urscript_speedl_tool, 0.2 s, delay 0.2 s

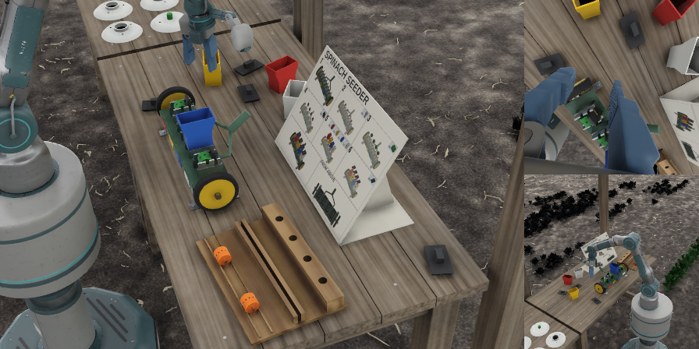R -187 1024 1677, 6 99 10, 88 -1 -47, 56. Base. Camera 1196, -3 64 76, 100 5 0

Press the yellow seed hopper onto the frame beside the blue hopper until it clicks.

speedl(in_tool([0.220, -0.063, 0.079, 0.03, -0.11, -0.64]), a=5)
rq_move(96)
set_base([0.000, 0.000, 0.00])
